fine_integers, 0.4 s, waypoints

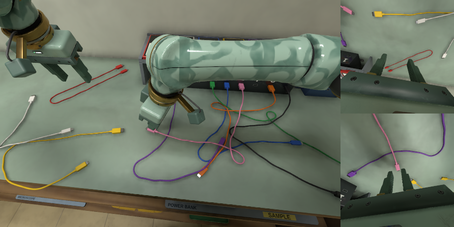R 449 74 877, 9 24 -97, -94 33 -1, 22. L 503 282 971, 26 0 -97, 0 100 0, 55. Base. Head 6 52. Camera 203 8 1230, 62 6 -78, 10 -100 0
44949,7381,87728,-16883,23816,2130,2179,50310,28180,97108,-40,28794,-18,5471,0,0,0,979,9000

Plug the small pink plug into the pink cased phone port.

45408,8325,83297,-17060,23681,2263,2179,50313,28170,97112,-39,28793,-16,5471,26,1,3,1008,9012
